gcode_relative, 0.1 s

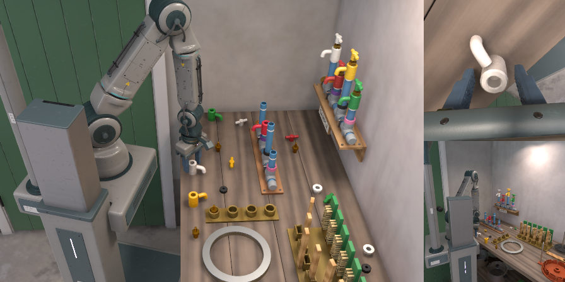R 237 -231 797, 0 0 -100, -89 46 0, 49. Base. Camera -893 -564 1898, 75 17 -64, 23 -97 1

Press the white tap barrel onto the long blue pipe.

G91 G1 X-0.1 Y-0.3 Z-0.4
